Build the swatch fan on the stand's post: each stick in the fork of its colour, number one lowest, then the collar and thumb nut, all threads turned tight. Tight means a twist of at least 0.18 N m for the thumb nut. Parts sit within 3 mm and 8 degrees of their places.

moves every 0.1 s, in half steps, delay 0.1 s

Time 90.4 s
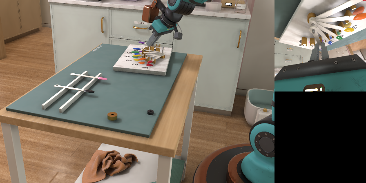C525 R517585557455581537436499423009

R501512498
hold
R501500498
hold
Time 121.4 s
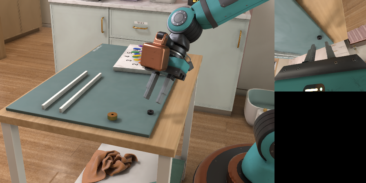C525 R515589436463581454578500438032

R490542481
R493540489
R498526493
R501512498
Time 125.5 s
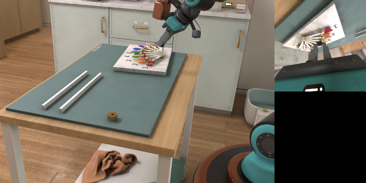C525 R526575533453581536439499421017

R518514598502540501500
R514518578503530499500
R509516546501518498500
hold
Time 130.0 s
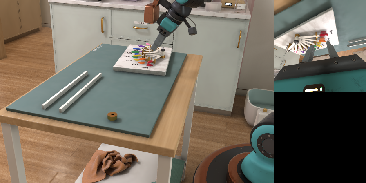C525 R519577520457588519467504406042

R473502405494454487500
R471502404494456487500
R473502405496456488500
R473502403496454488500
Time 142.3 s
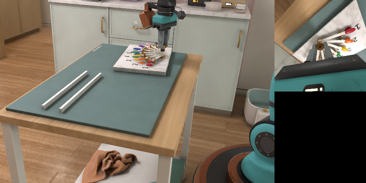C525 R530583546500600500424500435024

R501500498500642500500
R501500498500642500500
R501500498500642500500
R501500498500642500500
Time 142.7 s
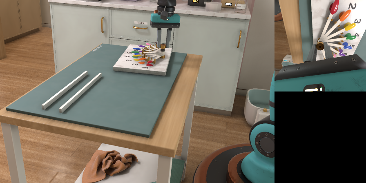C525 R530583546500600500401500513024

R501500498500642500500
R501500498500642500500
R501500498500642500500
R498500499500642500500
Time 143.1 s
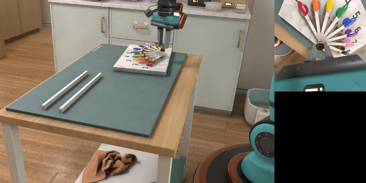C525 R530583546500600500443499582024

R498500499500642500500
R498500499499642502500
R498500499499636502500
R498500499499596502500
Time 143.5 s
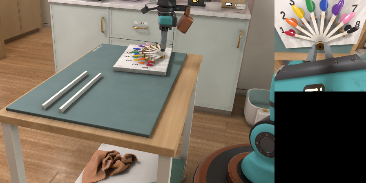C525 R530583546500600500522500598024

R498500499499552502500
hold
hold
hold
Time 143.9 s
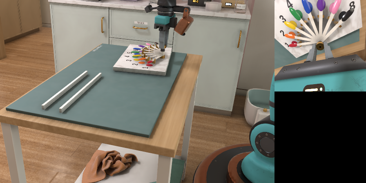C525 R530583546500600500543500590024

R500500500500500500510
hold
R500498500
R501496498
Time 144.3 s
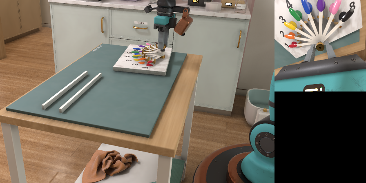C525 R530584546500600500543500590034

R501496498499492502500
R501498498499454502500
R501498498500408500500
R501498498502374501500
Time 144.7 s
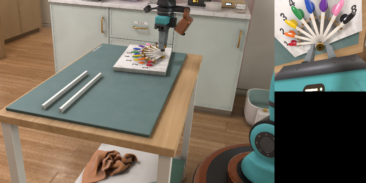C525 R530583546500600500523500597034

R501496498502362501500
R503496499502360501500
R503496497500358500500
R501498496500358500500
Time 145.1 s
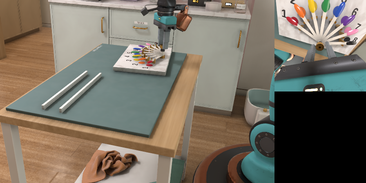C525 R530583546500600500444500583034

R501498498500358500500
R501498498502360501500
R501498498502360501500
R501498498502360501500
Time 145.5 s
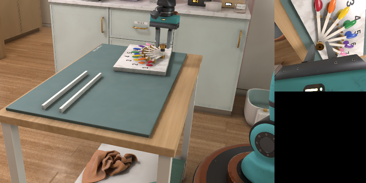C525 R530583546500600500401500513034

R501498498500358500500
R503498499500358500500
R503496499500360500500
R503496499500360500500
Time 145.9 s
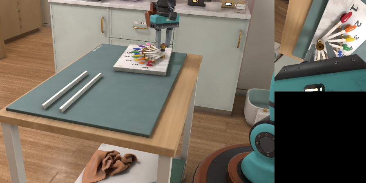C525 R530583546500600500418500443034

R501496498500360500500
R501498498500358500500
R501498498499358502500
R501498498499360502500
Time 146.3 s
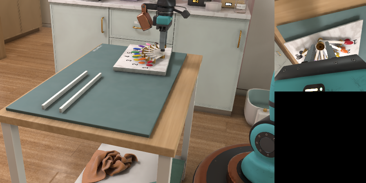C525 R530583546500600500497500400034

R501498498500360500500
R501498498500360500500
R501498498500358500500
R501498498500358500500
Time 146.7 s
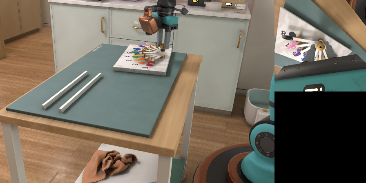C525 R530583546500600500572500431034

R503498499500360500500
R503498499500360500500
R501496498500368500500
R501496498500406500500
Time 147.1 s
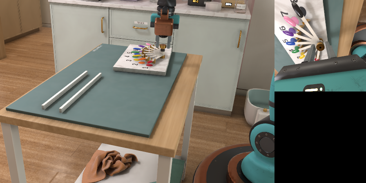C525 R530583546500600500600500497034

R501496498502450501500
hold
R501498498500498500494
hold
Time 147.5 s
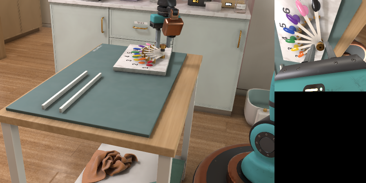C525 R530583546499600500596501528034

hold
R501498498500500500494
hold
R501498498502500501494
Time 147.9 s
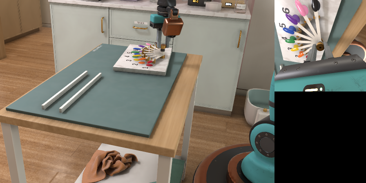C525 R530583546500600500596500528025

hold
R501498498500500500494
R501498498500508500500
R501498498500546500500
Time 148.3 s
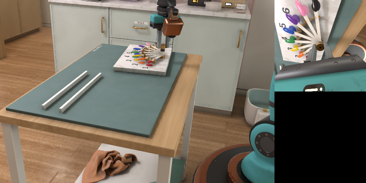C525 R530583546500600500596500528024

R501498498500592500500
R501498498500626500500
R501498498500638500500
R501498498500640500500
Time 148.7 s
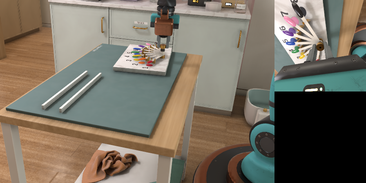C525 R530583546500600500594500467024

R499498497500642500500
R499498497500642500500
R499496497500642500500
R498496499501642503500
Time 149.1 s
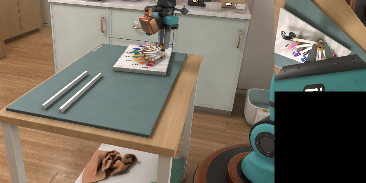C525 R530583546500600500538500408024

R498496499501642503500
R498496499501642503500
R498496499502642501500
R498496499502642501500
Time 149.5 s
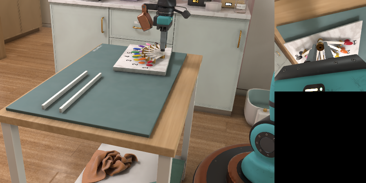C525 R530583546500600500467500406024

R497496501502642501500
R497496501502642501500
R499496502502642501500
R499496502502642501500
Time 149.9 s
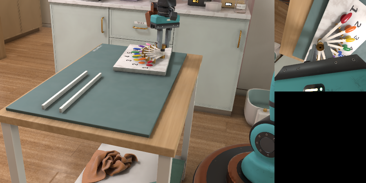C525 R530583546500600500404500472024

R499496502502640501500
R499496502500640500500
R499496502500642500500
R499496502500642500500
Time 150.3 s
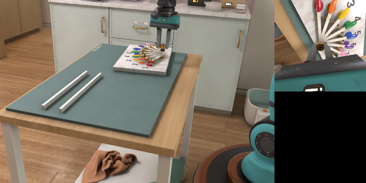C525 R530584546499600500415500552024

R502496501500642500500
R502496501500642500500
R502496501500642500500
R502496501500642500500
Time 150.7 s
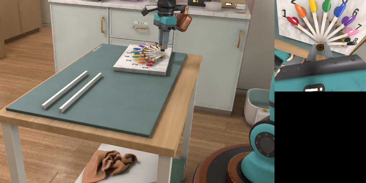C525 R530584546499600500482500598024

R502496501500634500500
R503496499500594500500
R503496499498550499500
hold
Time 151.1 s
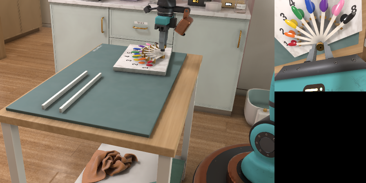C525 R530584546499600501542500591024

hold
R503496499500500500500
R503496499500500500510
hold
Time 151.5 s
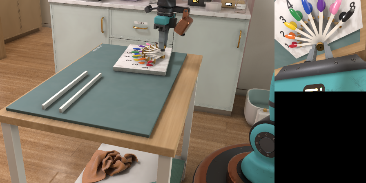C525 R530584546500600500544500590034

hold
hold
R501498498500492500500
R501498498500452500500
R501498498500408500500
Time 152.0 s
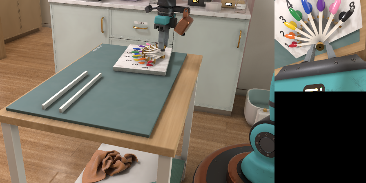C525 R530583546500600500542500591034

R501496498500374500500
R501496498502362501500
R501496498502360501500
R501498498502358501500
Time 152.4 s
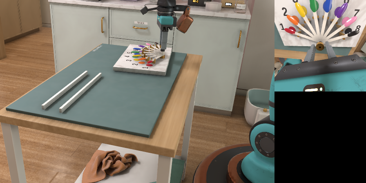C525 R530583546500600500482500598034

R501498498500360500500
R501498498500358500500
R503498499500360500500
R503498499502358501500
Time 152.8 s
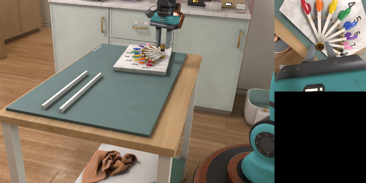C525 R530583546500600500410500543034

R503498499502360501500
R501496498502360501500
R501496498500360500500
R501498498500358500500
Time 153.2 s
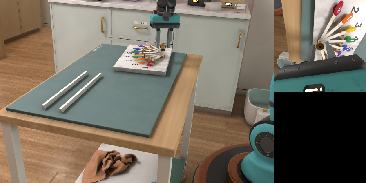C525 R530583546500600500407500462034

R501498498500358500500
R501498498500360500500
R501496496500360500500
R501498498500360500500
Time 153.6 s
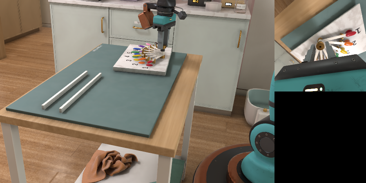C525 R530583546500600500466500406034

R501498498500358500500
R503498499500358500500
R503498499500358500500
R503496499500360500500
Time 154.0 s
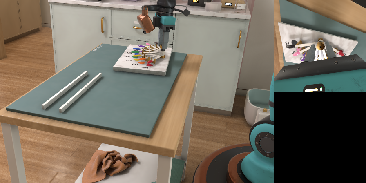C525 R530583546500600500548500412034

R501498498500360500500
R501498498500360500500
R501498498500360500500
R501496498500366500500
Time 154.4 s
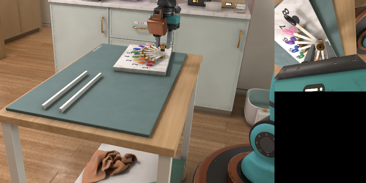C525 R530583546499600500597501476034

R501496498500406500500
R501498498501450498500
hold
R501498498500498500494
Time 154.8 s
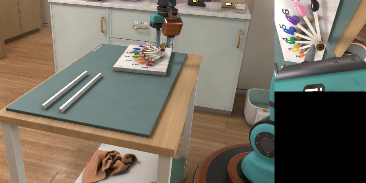C525 R530583546500600500596500528034

hold
hold
R501498498500500500494
hold
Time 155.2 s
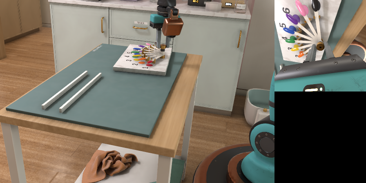C525 R530583546499600500596501528025

R501498498500500500494
hold
R501498498500500500494
R501498498500508500500
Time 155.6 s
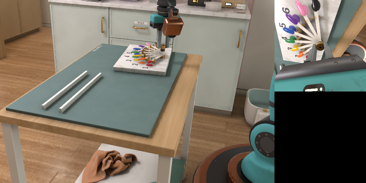C525 R530583546500600500596500528024

R501498498500546500500
R501498498500592500500
R501498498500626500500
R501498498500638500500
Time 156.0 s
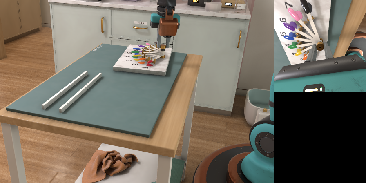C525 R530583546500600500599500486024

R501498498500640500500
R501498498500642500500
R499498497500642500500
R499498497500642500500
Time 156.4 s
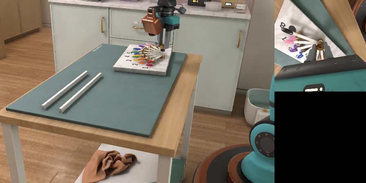C525 R530583546500600500556500417024

R498498499500640500500
R498498499500640500500
R498498499500640500500
R498498499501642503500
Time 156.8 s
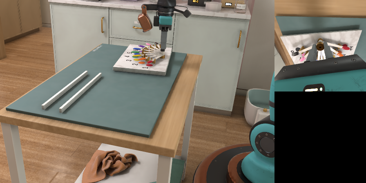C525 R530583546500600500487500401024

R498498499501642503500
R498496499502642501500
R500496500502640501500
R500496500502640501500
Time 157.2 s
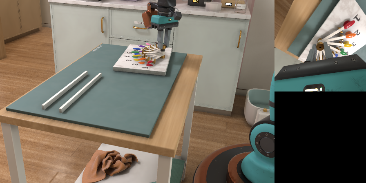C525 R530583546500600500412500453024

R499496502502640501500
R499496502500642500500
R500496500500642500500
R500496500500642500500
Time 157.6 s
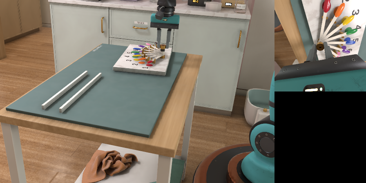C525 R530583546500600500406500534024

R500496500500640500500
R500496500500640500500
R502496501500640500500
R502496501500642500500
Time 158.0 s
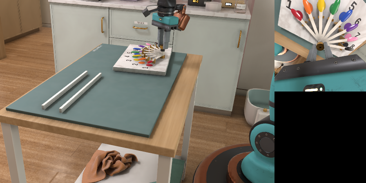C525 R530583546499600500462500592024

R502496501500642500500
R502496501500634500500
R503496499500594500500
R503496499500550500500
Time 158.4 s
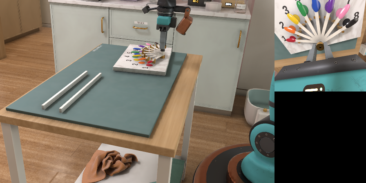C525 R530584546499600500537500593024

hold
hold
hold
R503496499500498500510
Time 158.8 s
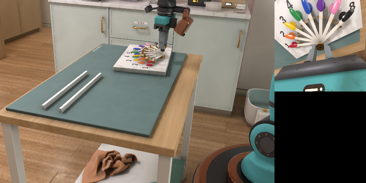C525 R530584546499600500544500590024

hold
hold
hold
R501498498500492500500
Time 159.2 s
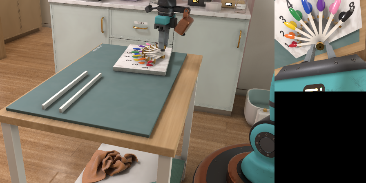C525 R530583546500600500543500590034

R501498498500454500500
R501498498500408500500
R501498498500374500500
R501498498500362500500
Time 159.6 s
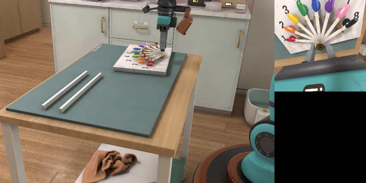C525 R530583546499600500513500599034

R501496498500360500500
R501496498502360501500
R501496498502358501500
R501498498502358501500
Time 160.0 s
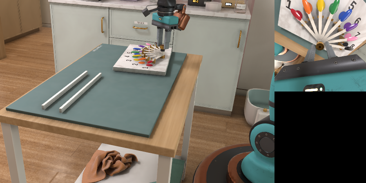C525 R530583546500600500428500569034

R501498498502358501500
R501498498500360500500
R503498499500360500500
R503498499500360500500
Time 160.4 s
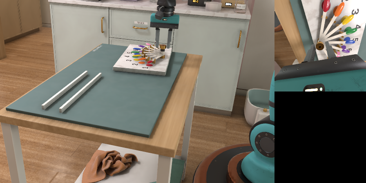C525 R530583546500600500400500492034

R501498498502360501500
R501496498502360501500
R501496498502358501500
R501498498500358500500
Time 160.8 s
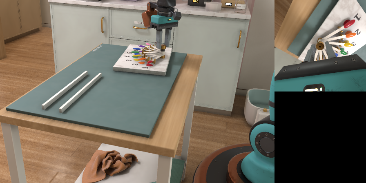C525 R530583546500600501439500421034

R501498498500358500500
R501498498500360500500
R503498499500360500500
R503498499500360500500
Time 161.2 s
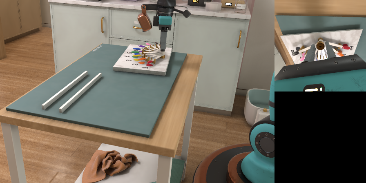C525 R530583546500600501508501400034

R501498498500360500500
R501496498500358500500
R501496498500358500500
R501496498500358500500
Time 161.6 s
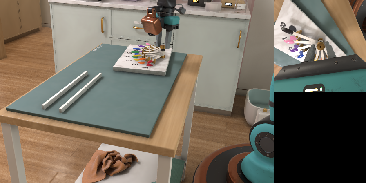C525 R530583546499600500585501448034

R501498498500360500500
R501498498501368498500
R503498499501406498500
hold
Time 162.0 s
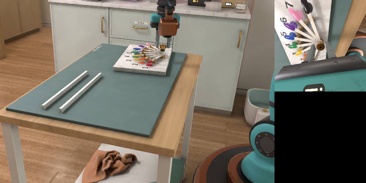C525 R530583546500600500598500522034

R501498498500486500500
R501498498500498500494
hold
hold
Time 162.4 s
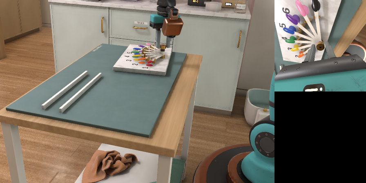C525 R530583546500600500596500528028

R501498498500500500494
hold
R501498498500500500494
hold
